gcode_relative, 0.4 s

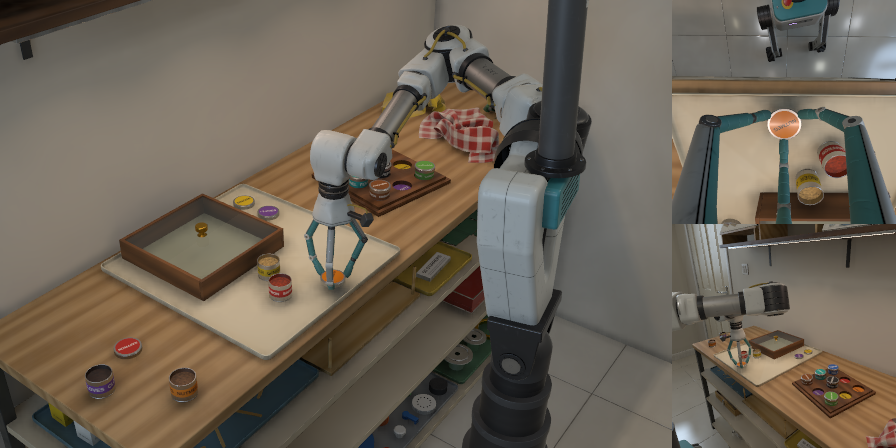R 435 -123 33, 0 0 -100, 64 77 0, 47, tips 0 -29 199, 26 15 199, -27 15 199. Base. Camera -211 1107 1047, 39 -75 -54, -89 -46 0

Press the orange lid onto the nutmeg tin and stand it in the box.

G91 G1 X24.0 Y76.4 Z27.4 A0.3 B1.2 C-1.1 S32.0
M100 (middle) 0.3 0.9 0.2
